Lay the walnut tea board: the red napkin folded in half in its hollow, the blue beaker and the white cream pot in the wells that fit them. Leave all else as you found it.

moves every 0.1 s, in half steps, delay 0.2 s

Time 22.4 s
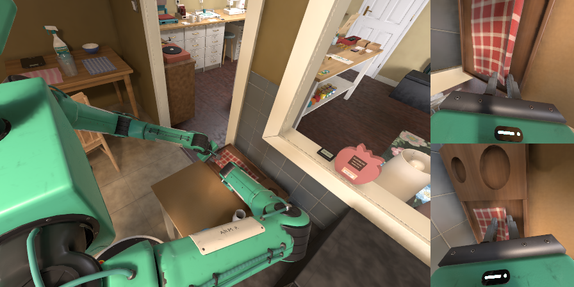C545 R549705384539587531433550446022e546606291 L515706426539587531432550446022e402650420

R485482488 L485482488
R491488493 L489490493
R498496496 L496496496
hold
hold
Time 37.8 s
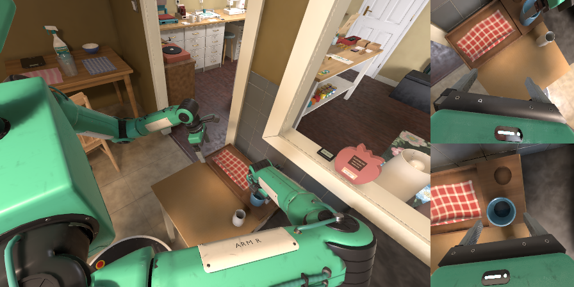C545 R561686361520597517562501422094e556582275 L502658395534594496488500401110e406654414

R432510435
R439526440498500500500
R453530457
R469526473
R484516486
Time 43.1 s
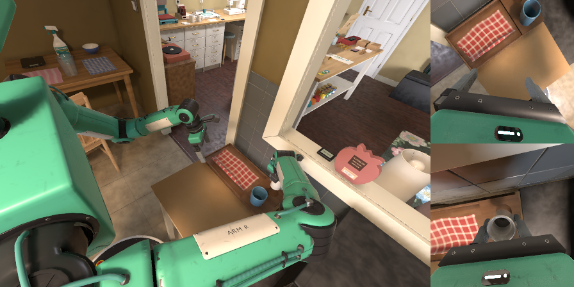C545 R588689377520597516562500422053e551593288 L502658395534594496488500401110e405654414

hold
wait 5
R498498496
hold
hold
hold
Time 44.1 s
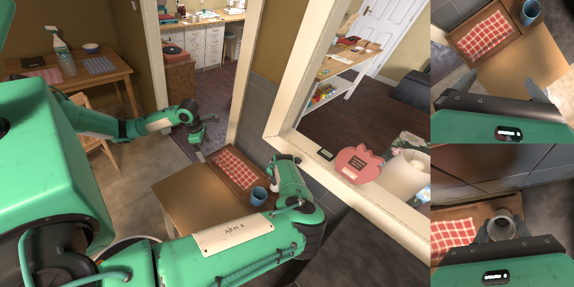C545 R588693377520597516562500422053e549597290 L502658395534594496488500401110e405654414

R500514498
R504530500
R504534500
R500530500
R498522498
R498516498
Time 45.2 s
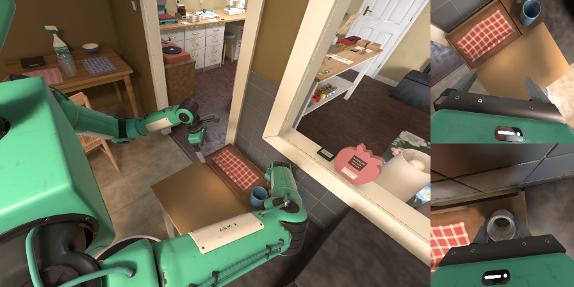C545 R589705377520597516562500422053e545606294 L502658395534594496488500401110e406654414

hold
R498500498
hold
R496492498
R496474496
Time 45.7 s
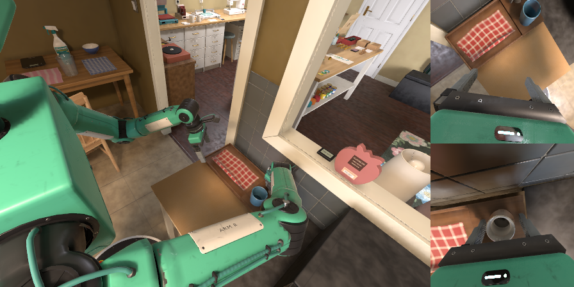C545 R589706377520597516562500422075e545606294 L502658395534594496488500401110e406654414

R493452495
R491428491
R484412486500500500506
R465416474
R445432460500500500514
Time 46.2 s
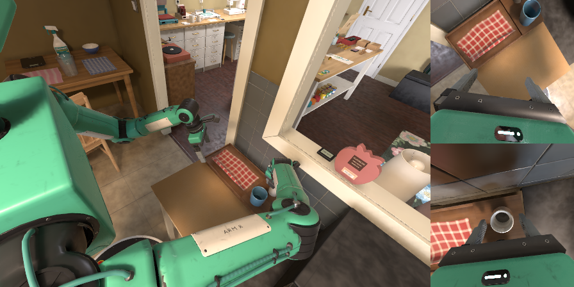C545 R588696377520597516562500422075e549599289 L502658395534594496488500401110e406654414

R432450449
R423464444500500502508e517454450
R419472441e513464452
R419472442498500502508e509472455
R421474442
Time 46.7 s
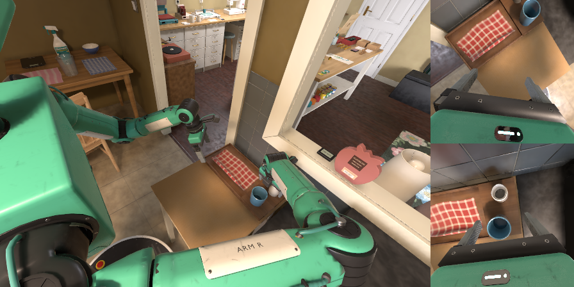C545 R573679365521596517562500422098e556582274 L502658395534594496488500401110e405654414

R426476446500500500504
R441482458
R461486472
R478492486
hold
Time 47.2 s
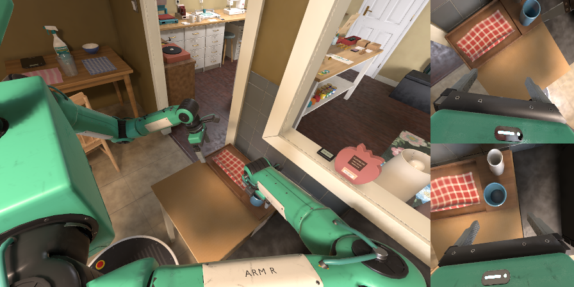C545 R554672351521596517562500422110e558575261 L502658394534594496488500401110e405653414

hold
R498498498
hold
hold
hold
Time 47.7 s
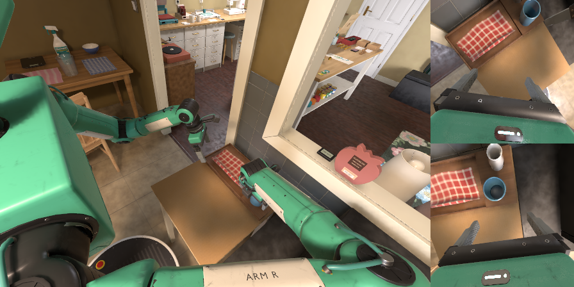C545 R551672349520596517562500422110e558575260 L502658395534594496488500401110e405653414

hold
hold
hold
hold
hold
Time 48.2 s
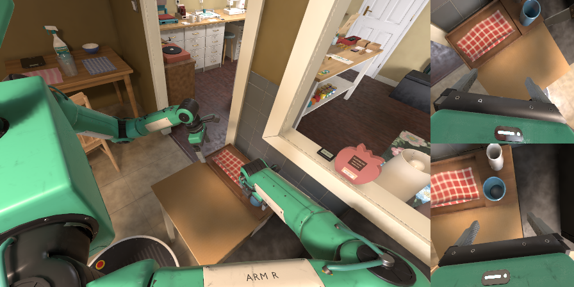C545 R551672349520596516562500422110e558575260 L502658395534594496488500401110e405653414

done
